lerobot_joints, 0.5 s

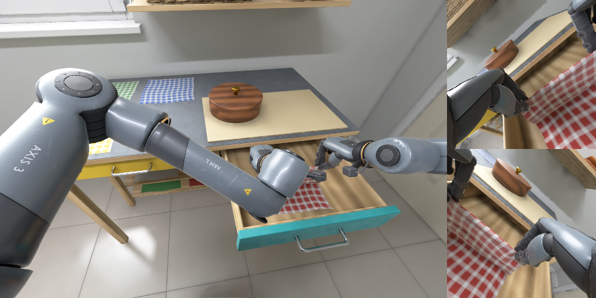R joints -21 131 -10 118 -51 -1 170, 505 -307 783, 16 4 -99, 96 22 17, 0, tips 15 37 124, 24 49 124, 6 48 125, -14 43 56. L joints 98 26 -98 117 46 -88 125, 478 -119 781, 18 1 -98, -98 -8 -18, 0, tips 16 -37 124, 24 -51 125, 6 -50 124, -14 -43 56. Torso joints 463. Base. Head 0 45. Camera 132 0 1221, 71 0 -71, 0 -100 0
{"right_j1.pos": -20.9, "right_j2.pos": 131.1, "right_j3.pos": -9.9, "right_j4.pos": 117.9, "right_j5.pos": -50.8, "right_j6.pos": -0.9, "right_j7.pos": 170.4, "right_grip.pos": 0, "right_thumb_x.pos": 15.2, "right_thumb_y.pos": 37.0, "right_thumb_z.pos": 123.9, "right_index_x.pos": 23.6, "right_index_y.pos": 48.9, "right_index_z.pos": 124.4, "right_middle_x.pos": 5.6, "right_middle_y.pos": 48.2, "right_middle_z.pos": 125.2, "right_ring_x.pos": -13.5, "right_ring_y.pos": 42.6, "right_ring_z.pos": 56.3, "left_j1.pos": 97.8, "left_j2.pos": 25.6, "left_j3.pos": -98.0, "left_j4.pos": 117.2, "left_j5.pos": 46.0, "left_j6.pos": -88.4, "left_j7.pos": 125.4, "left_grip.pos": 0, "left_thumb_x.pos": 16.3, "left_thumb_y.pos": -36.6, "left_thumb_z.pos": 124.1, "left_index_x.pos": 23.8, "left_index_y.pos": -51.0, "left_index_z.pos": 125.1, "left_middle_x.pos": 5.6, "left_middle_y.pos": -49.8, "left_middle_z.pos": 124.3, "left_ring_x.pos": -13.6, "left_ring_y.pos": -43.3, "left_ring_z.pos": 56.1, "t1.pos": 463.4, "forward.pos": 0.0, "left.pos": 0.0, "turn_left.pos": 0.0, "pan.pos": -0.1, "tilt.pos": 45.0}

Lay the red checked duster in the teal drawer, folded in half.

{"right_j1.pos": -46.5, "right_j2.pos": 132.2, "right_j3.pos": 10.4, "right_j4.pos": 112.4, "right_j5.pos": -28.4, "right_j6.pos": -6.8, "right_j7.pos": 147.7, "right_grip.pos": 0, "right_thumb_x.pos": 21.4, "right_thumb_y.pos": 71.1, "right_thumb_z.pos": 107.7, "right_index_x.pos": 21.8, "right_index_y.pos": 30.7, "right_index_z.pos": 116.0, "right_middle_x.pos": 5.6, "right_middle_y.pos": 32.3, "right_middle_z.pos": 114.3, "right_ring_x.pos": -13.4, "right_ring_y.pos": 42.7, "right_ring_z.pos": 56.3, "left_j1.pos": 95.3, "left_j2.pos": 24.8, "left_j3.pos": -101.3, "left_j4.pos": 111.2, "left_j5.pos": 42.9, "left_j6.pos": -83.0, "left_j7.pos": 123.6, "left_grip.pos": 0, "left_thumb_x.pos": 21.5, "left_thumb_y.pos": -71.2, "left_thumb_z.pos": 107.2, "left_index_x.pos": 21.7, "left_index_y.pos": -31.4, "left_index_z.pos": 115.9, "left_middle_x.pos": 5.6, "left_middle_y.pos": -35.3, "left_middle_z.pos": 115.2, "left_ring_x.pos": -13.4, "left_ring_y.pos": -43.4, "left_ring_z.pos": 56.1, "t1.pos": 463.5, "forward.pos": 0.0, "left.pos": 0.0, "turn_left.pos": 0.0, "pan.pos": 0.0, "tilt.pos": 45.0}
